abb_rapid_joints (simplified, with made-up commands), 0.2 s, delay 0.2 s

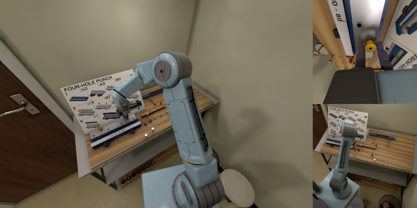R joints -8 36 33 105 -39 54 -85, 481 263 87, 0 1 -100, 82 57 1, 25. Torso joints 471. Head -12 45. Camera 19 168 641, 69 -14 -71, -20 -98 0
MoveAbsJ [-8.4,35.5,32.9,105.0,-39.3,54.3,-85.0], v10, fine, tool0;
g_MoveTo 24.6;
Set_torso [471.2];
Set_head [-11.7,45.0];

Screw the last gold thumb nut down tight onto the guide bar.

MoveAbsJ [-18.1,33.8,20.6,103.9,-29.2,52.6,-41.3], v300, fine, tool0;
g_MoveTo 0.1;
Set_head [-11.6,45.0];
